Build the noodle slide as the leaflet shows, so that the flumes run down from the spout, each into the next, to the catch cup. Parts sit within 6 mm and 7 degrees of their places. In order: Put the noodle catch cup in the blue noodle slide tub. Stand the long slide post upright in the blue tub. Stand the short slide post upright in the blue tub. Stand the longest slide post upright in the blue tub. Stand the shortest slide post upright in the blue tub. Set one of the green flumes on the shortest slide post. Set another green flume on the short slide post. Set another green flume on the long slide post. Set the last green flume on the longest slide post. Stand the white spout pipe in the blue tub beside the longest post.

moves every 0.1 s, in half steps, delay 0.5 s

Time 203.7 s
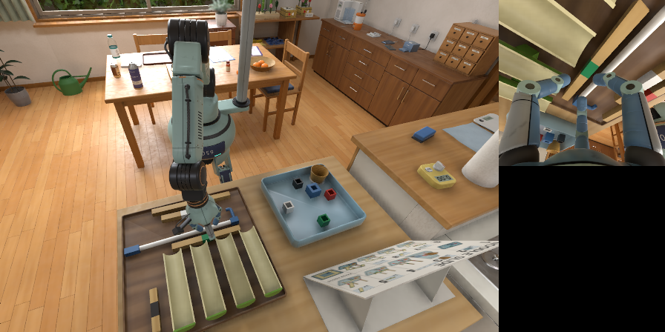C545 R474676353513599503465502594041t500471646i525514646m476514646e463557418

hold
hold
R501522502i499500500
R502544503497500500500t500504499i494497498m505497498
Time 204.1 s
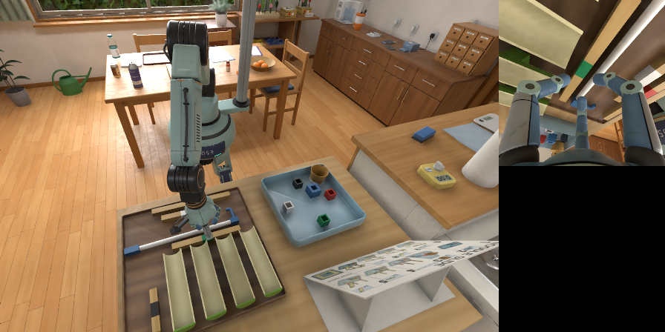C545 R473677354513599505467500594041t500471646i525514646m476514646e463558417

R505546504t500502500i499500500m501499500
R504536502t500505499i493496498m506496498
R501528502t500498501i501501501m498501501
R501522502t500499501i502501501
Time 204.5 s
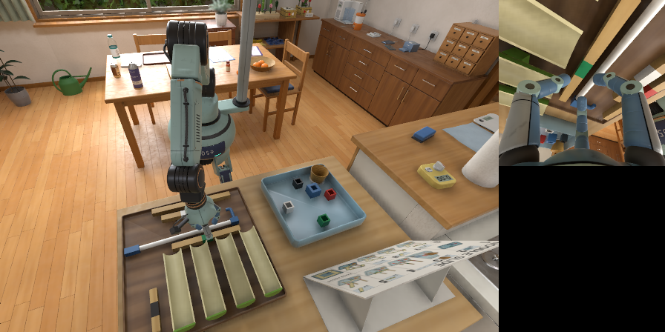C545 R474678355513599505467500594041t500471646i525514646m476514646e463558417

R501514502
hold
R500500500
Rt500505500i496498500m503498500
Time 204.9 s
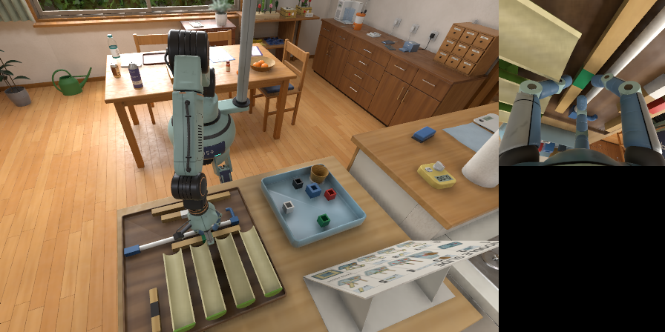C545 R474687355513599504467501594032t500475646i520512645m480512645e464562413

hold
Rt500505500m504498500
Rt500505500i496497500m504498500
Rt500500499i498499500
Ri500499500m504497500
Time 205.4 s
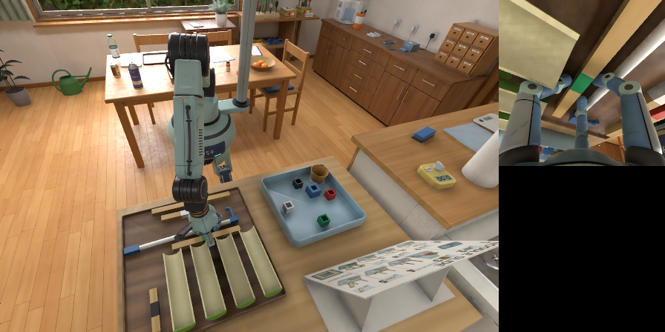C545 R474688355513599503467501594038t500473647i523513647m477513646e464563413

Rt500499499m504497500
Ri501500500m504497500
Rm504497500
Rt500508497i490494495m509494495
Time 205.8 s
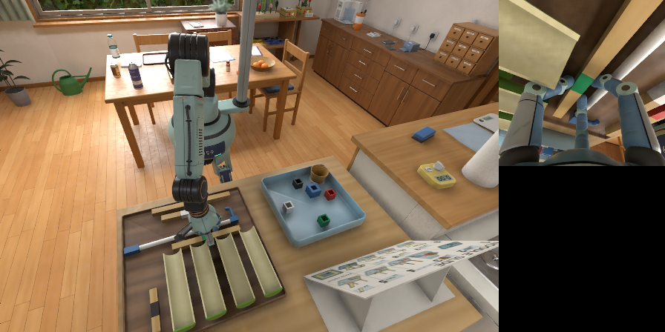C545 R474688355513599503467501594029t500478647i519512647m480512646e464563413

Rt500516493i480488489m517489489
Rt500522489i474485483m523485483
R500498500t500522489i483487488m517486487
R500488500t500524488i491487493m511486491
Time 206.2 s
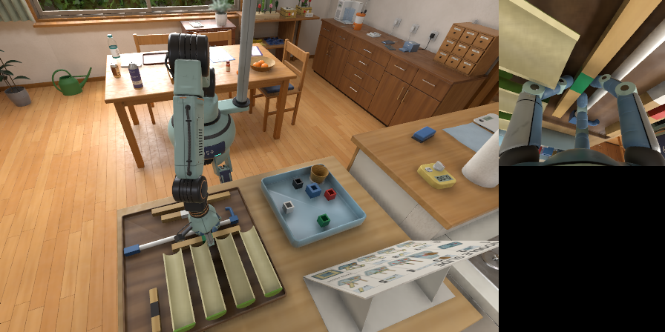C545 R474688355513599503467501594027t500476646i519511647m484510647e464563413

R500474500i486487489m509485491
R500458500t500522490m508485492
R500448500
R500462500i487486489m508484491
